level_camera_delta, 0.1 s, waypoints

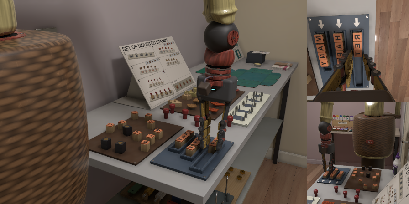R 162 353 728, 0 100 0, 86 0 -51, 26. Camera 395, 0 32 95, 100 -1 0

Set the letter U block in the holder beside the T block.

R487483505
